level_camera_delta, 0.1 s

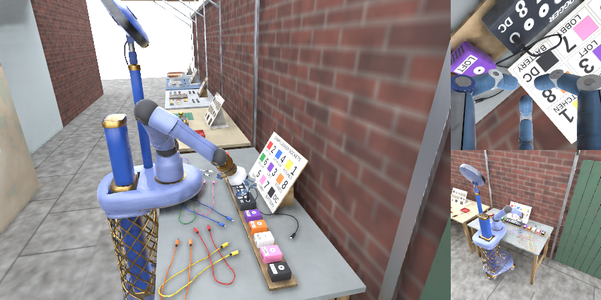R 97 635 1078, 53 78 33, 62 -63 47, 25, tips 0 -20 133, 18 10 132, -18 10 133. Base. Camera 1618, -1 38 92, 100 2 0

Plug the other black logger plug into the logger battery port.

R528474467495505514499t500500500i500500500m500500500 B500500500
